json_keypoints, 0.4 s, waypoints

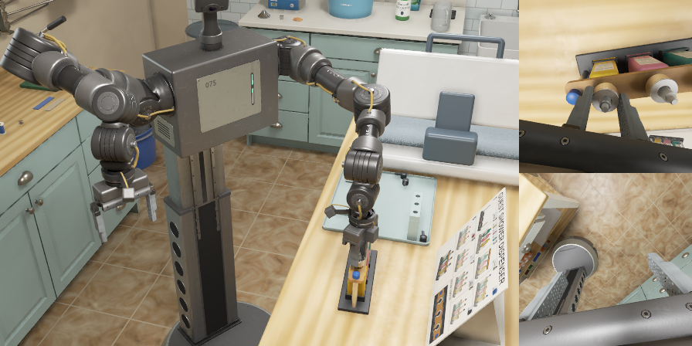R 418 -476 408, 0 0 -100, 0 -100 0, 110. L 600 76 145, 0 0 -100, -30 95 0, 33. Base. Camera 1488 -884 1230, -69 50 -53, 60 80 -3
{"right": {"points": [417.9, -476.2, 527.8, 417.9, -411.2, 407.8, 417.8, -541.2, 407.8]}, "left": {"points": [600.1, 75.7, 265.1, 592.2, 101.1, 145.1, 608.3, 50.5, 145.1]}, "base": [0.0, 0.0, 0.000]}

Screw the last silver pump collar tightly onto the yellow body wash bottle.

{"right": {"points": [417.8, -476.4, 527.8, 417.8, -411.3, 407.8, 417.8, -541.3, 407.8]}, "left": {"points": [599.9, 74.9, 263.8, 612.1, 96.4, 143.9, 587.9, 53.6, 143.8]}, "base": [0.0, 0.1, 0.000]}
